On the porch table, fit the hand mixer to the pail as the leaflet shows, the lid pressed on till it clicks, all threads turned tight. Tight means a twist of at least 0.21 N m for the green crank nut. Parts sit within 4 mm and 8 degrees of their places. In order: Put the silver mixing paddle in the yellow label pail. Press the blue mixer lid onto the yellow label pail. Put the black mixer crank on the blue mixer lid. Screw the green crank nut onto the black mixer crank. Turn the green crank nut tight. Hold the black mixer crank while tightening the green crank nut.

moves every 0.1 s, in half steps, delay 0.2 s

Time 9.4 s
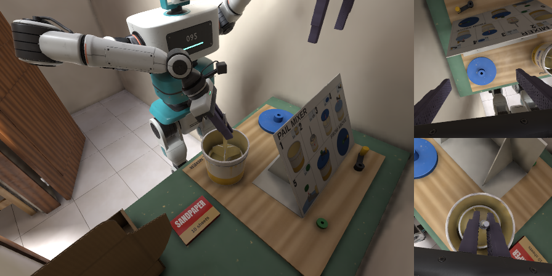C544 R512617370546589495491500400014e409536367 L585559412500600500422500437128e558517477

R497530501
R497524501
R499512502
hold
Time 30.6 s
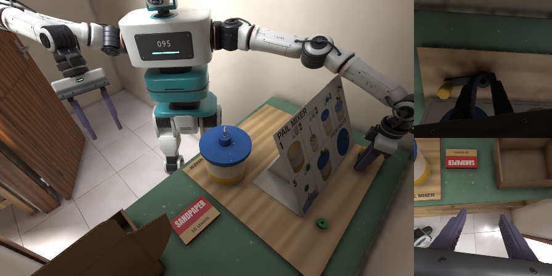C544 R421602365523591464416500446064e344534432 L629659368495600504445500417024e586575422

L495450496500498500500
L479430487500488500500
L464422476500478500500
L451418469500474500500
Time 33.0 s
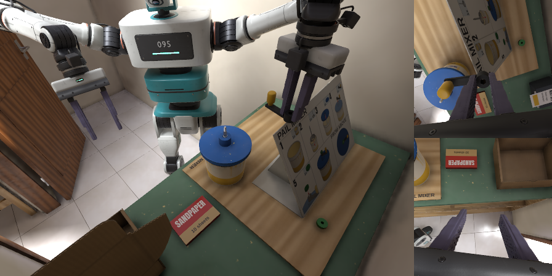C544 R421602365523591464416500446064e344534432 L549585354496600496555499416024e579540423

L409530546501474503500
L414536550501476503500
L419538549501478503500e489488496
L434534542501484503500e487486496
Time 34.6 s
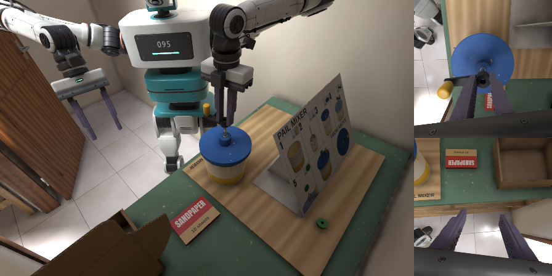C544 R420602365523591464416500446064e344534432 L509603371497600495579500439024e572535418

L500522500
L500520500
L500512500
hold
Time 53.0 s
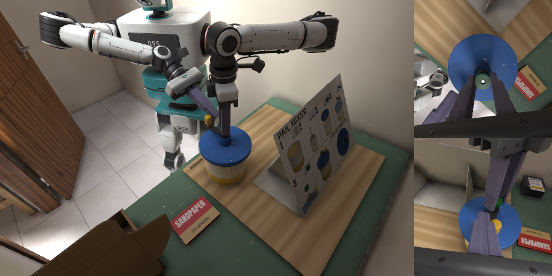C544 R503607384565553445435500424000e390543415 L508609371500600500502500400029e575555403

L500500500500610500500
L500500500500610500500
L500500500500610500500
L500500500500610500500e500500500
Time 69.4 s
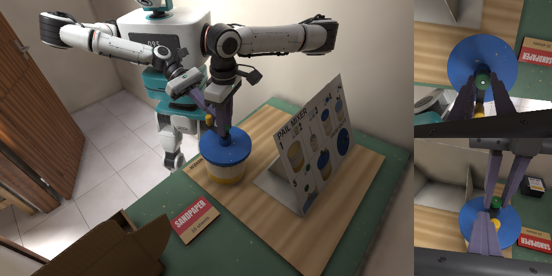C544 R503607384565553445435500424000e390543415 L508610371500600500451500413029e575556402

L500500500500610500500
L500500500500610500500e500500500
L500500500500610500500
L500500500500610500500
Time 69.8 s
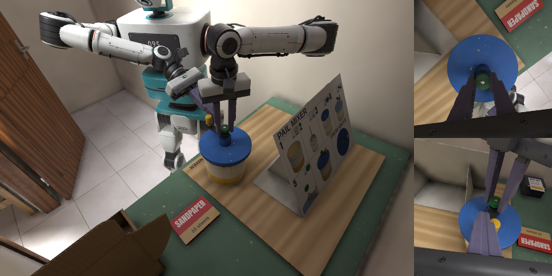C544 R503607384565553445435500424000e390543415 L508610371500600500401500488029e575557402

L500500500500604500513
L500500500500578500500
L500500500500540500500
L500500500500476500500e501494503
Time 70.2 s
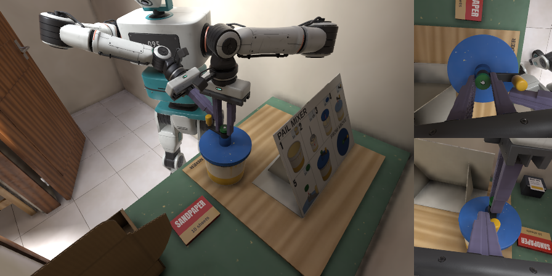C544 R503607384565553445435500424000e390543415 L508610371500600500421500561029e575558402

L500500500500418500500
L500500500500394500500
L500500500500390500500
L500500500500390500500e503492505
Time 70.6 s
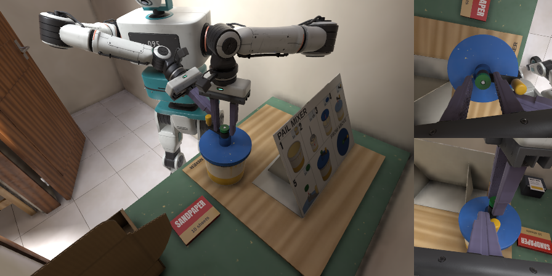C544 R503607384565553445435500424000e390543415 L508610371500600500407500536042e575557402

L500500500500390500500
L500500500500390500500
L500500500500390500500
L500500500500390500500
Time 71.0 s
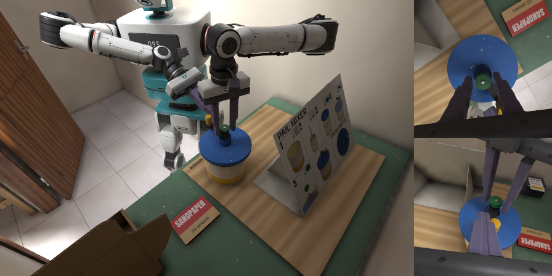C544 R503607384565553445435500424000e390543415 L509610370500600500410500455042e575556402

L500500500500390500500e499492502
L500500500500388500500
L500500500500390500500
L499500502500390500500
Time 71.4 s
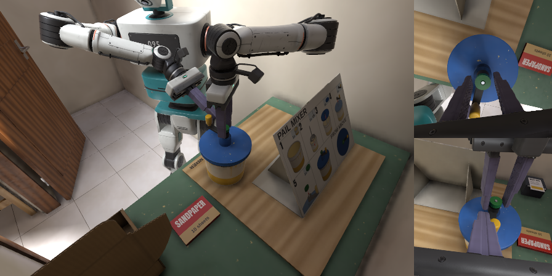C544 R503607384565553445435500424000e390543415 L509610370500600500473500404042e575556402

L500500500500390500500e499494502
L500500500500390500500
L500500500498390499500
L500500500498390499500e503492505
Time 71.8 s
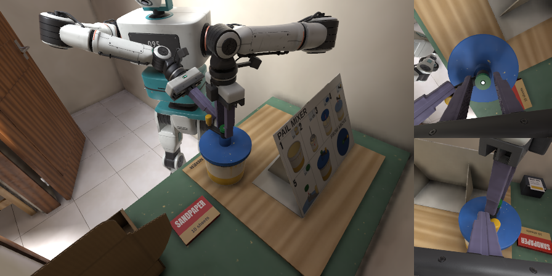C544 R503607384565553445435500424000e390543415 L509610371500600501553500415042e575555403

L500500500500390500500
L500500500500390500500
L500500500500390500500
L500500500500390500500e503492505
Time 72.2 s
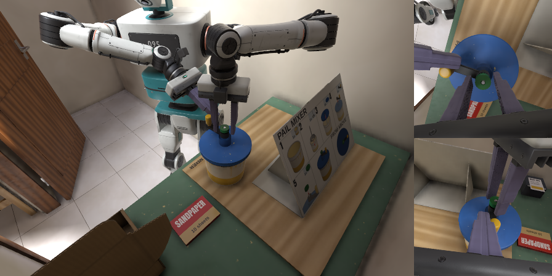C544 R503607384565553445435500424000e390543415 L508610371500600500596500472042e575554403

L500500500500394500460
L500500500500422500460
L500500500500454500460
L500500500500480500461
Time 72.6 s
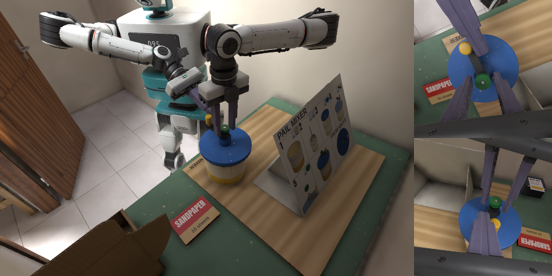C544 R503607384565553445435500424000e390543415 L509610371500600500582500557042e575553404

L500500500500494500500
hold
hold
hold
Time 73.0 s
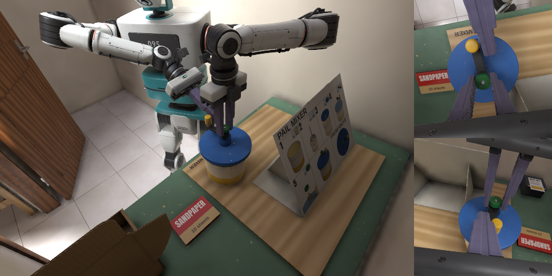C544 R503607384565553445435500424000e390543415 L509610371500600500573500568029e575553404

hold
L500500500500544500500
L500500500500590500500
L500500500498606499500
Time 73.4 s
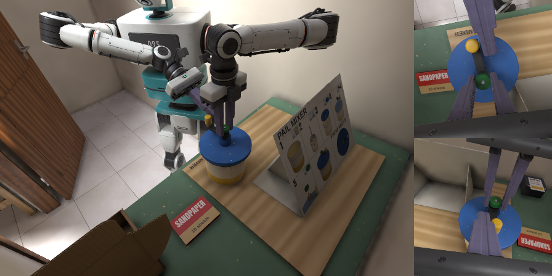C544 R503607384565553445435500424000e390543415 L509610371500600500576500565029e575553404

L500500500498606499500e500500500
L500500500500606500500
L500500500500606500500
L500500500500608500500
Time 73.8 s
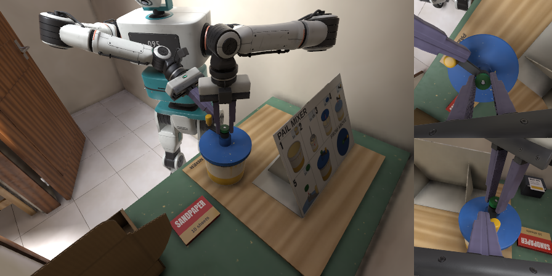C544 R503607384565553445435500424000e390543415 L508611371500600500600500493029e575554403

L500500500500608500500e500502500
L500500500500606500500
L500500500500606500500
L500500500500606500500e500500500
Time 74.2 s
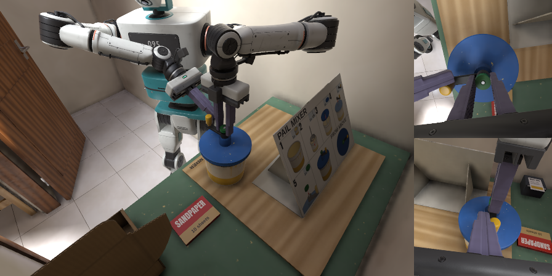C544 R503607384565553445435500424000e390543415 L509611371500600500564500423029e575555403

L500500500500606500500
L500500500500608500500
L500500500500608500500
L500500500500606500500
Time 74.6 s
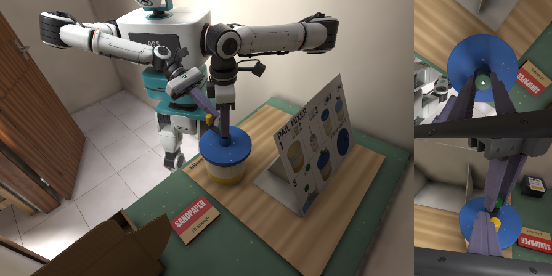C544 R503607384565553445435500424000e390543415 L509611370500600500490500400029e575555403

L500500500500606500500e498498499
L499500502500608500500
L499500502501604498500
L499500502501574498500
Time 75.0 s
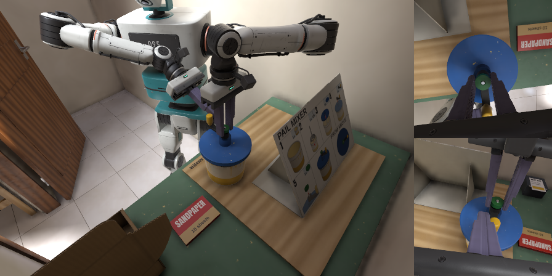C544 R503607384565553446436500423000e390543415 L509611370500600500422499437029e575556403

L499500502500540500500
L499500502501524498500
L499500502501518498500
hold
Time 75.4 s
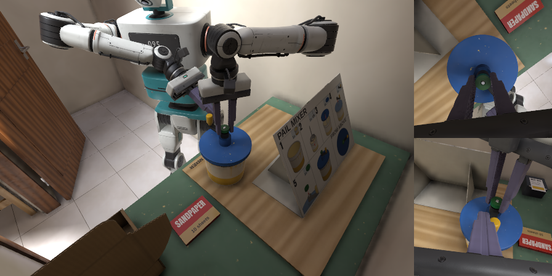C544 R503607384565553446436500423000e390543415 L508611370500600500402500479029e575557402

hold
L499500502500548500500
L499500502500594500500e498498499
L499500502501610498500
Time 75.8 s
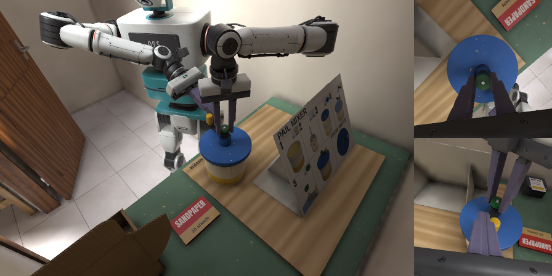C544 R503607384565553446436500423000e390543415 L508611370500600500401500488029e575557402

L501500503501606498500
L500500500500576500500
L499500497500542500500
L498500499500524500500
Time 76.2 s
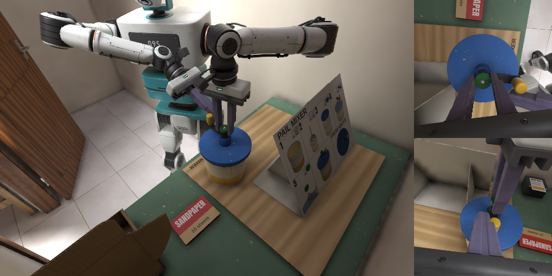C544 R503607384565553446436500423000e390543415 L509611371500600500416500554030e575558402

L500500500500520500500
L500500500500522500500
L500500500500524500500
L500500500500524500500e499494502
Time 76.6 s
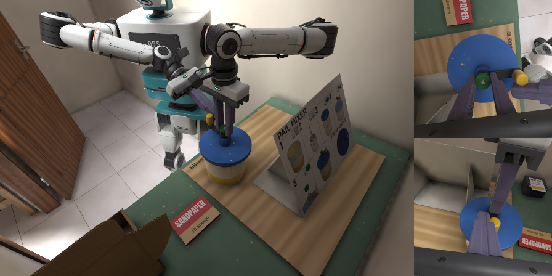C544 R503607384565553446436500423000e390543415 L509611371500600500432500573029e575558402

L500500500500524500500
L498500499500524500500e501508498
L498500499500524500500e497532489
L496498499499522497500e492548479
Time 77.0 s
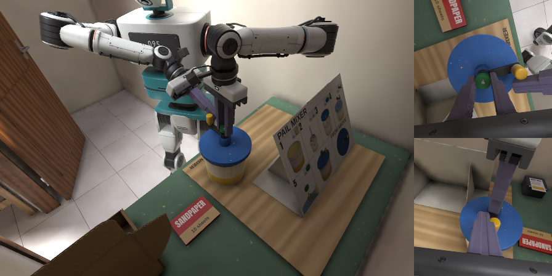C544 R503607384565553446436500423000e390543415 L509611371500600500445500583028e575558402

L496498501499516497500e487556475
Re499496502 L496500501500510500500e483566475
Re497496501 L501502503501506503500e486564485
Le492540493
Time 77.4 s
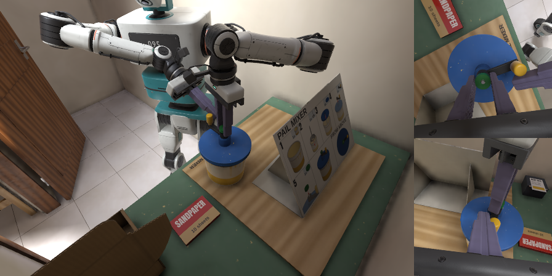C544 R503607384565553446436500423000e390543415 L508610370501600500455501589029e573567398

hold
L499500502500504500500
hold
hold
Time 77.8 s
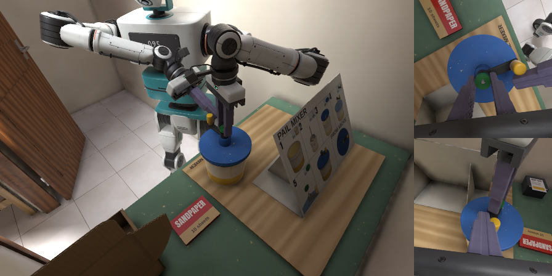C544 R504607384565553446436500423000e390543415 L509611371500600500456500590029e572576396

hold
R482486511 L499500502501492498500
R469470530 L499500502501484498528e502490501
R456452545 L497500501500482500500
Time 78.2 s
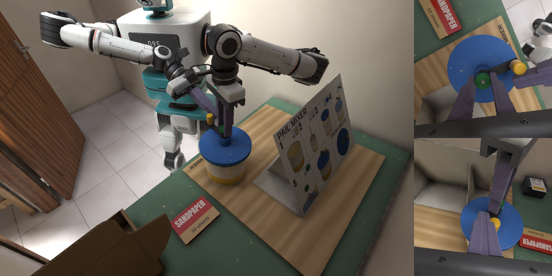C544 R503607385565553446436500423000e390543415 L509611371499600500456500590029e572576396

R454446546 L498500499500484500500
R467464529
hold
hold
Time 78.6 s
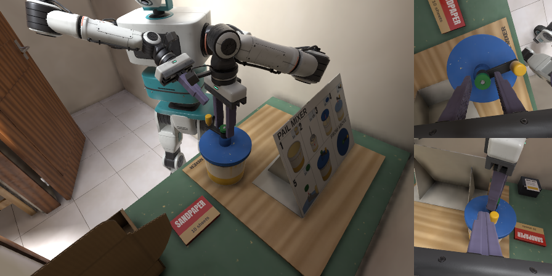C544 R494597393565553445435500424000e381536420 L508611371500600500446500584055e572574396

hold
hold
hold
R487486513500500500540e487482515 L500472500e499482497
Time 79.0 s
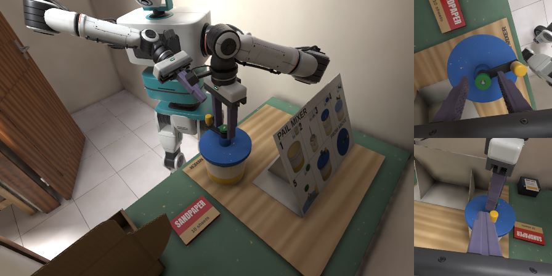C544 R493597393565553445435500424000e380535421 L509611371500600500446500584057e572574396

R476472522500500500540e474472527 L500444500e496458494
R480478517500500500540e479480520 L499426502e496438499
R492494506500500500540e492494506 L499420502e496426505
R500500500500500500540 L501424498e495424509
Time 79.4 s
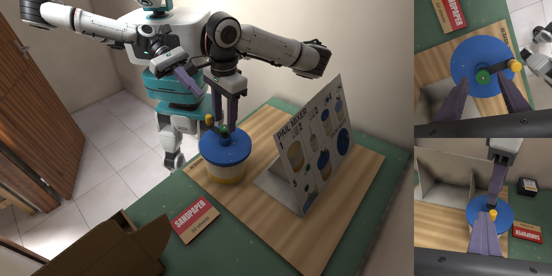C544 R490593396565553445435500424000e377532424 L508603371500600500446500584057e571570395

R502502501500500500528 L501432498e496436511
R500500500 L500452500e497456510
R500500500 L499478502
L500496500
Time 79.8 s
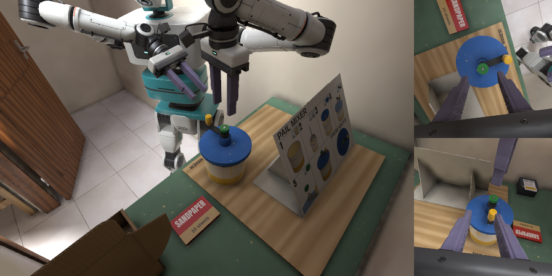C544 R490593397565553445435500424044e376531424 L508587371500600500445500584057e570555397

hold
hold
hold
hold
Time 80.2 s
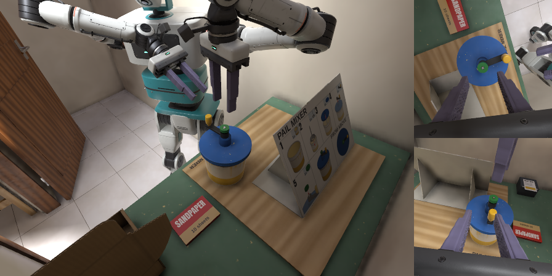C544 R490593397565553445435500424044e376531424 L508586371500600500446500584057e570552397

hold
hold
hold
hold
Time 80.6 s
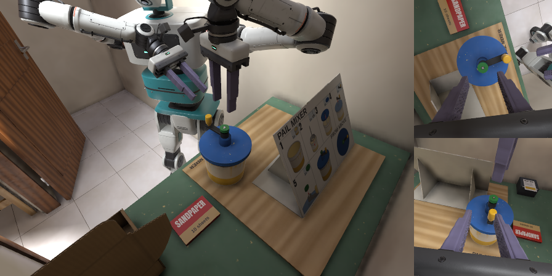C544 R490593397565553445435500424044e376531424 L508586371500600500446500584057e570552397

hold
hold
hold
hold
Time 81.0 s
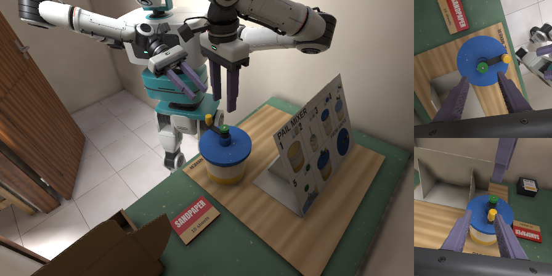C544 R490593397565553445435500424044e376531424 L508586371500600500446500584057e570552397

hold
hold
hold
hold
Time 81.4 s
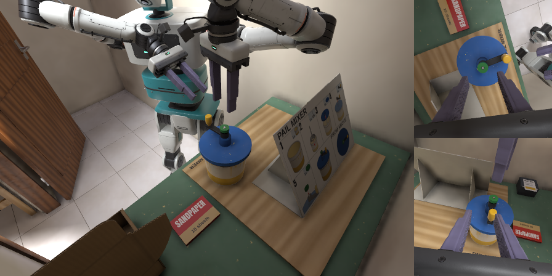C544 R490593397565553445435500424044e376531424 L508586371500600500446500584057e570552397

done
